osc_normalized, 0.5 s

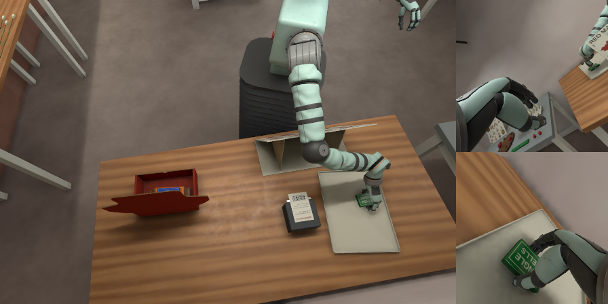R 442 -506 16, 0 -1 -100, 42 -91 0, 51, tips 13 7 105, 18 70 105, 4 71 105. L 440 166 340, 25 -43 -87, -49 72 -49, 26, tips 13 -20 105, 18 -59 105, 3 -59 106. Base. Camera -32 -894 1053, -14 41 -90, 97 25 -4

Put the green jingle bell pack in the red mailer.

[0.000, 0.000, 0.000, 0.000, 0.000, 0.000, 0.17, 0.007, 0.065, -0.006, -0.001, -0.042, -0.006, 0.000, -0.028, -0.007, 0.000, 0.000, 0.000, 0.000, 0.000, 0.000, 0.36, 0.000, 0.000, 0.000, 0.000, 0.000, 0.000, 0.000, 0.000, 0.000, 0.000, 0.000, 0.000]
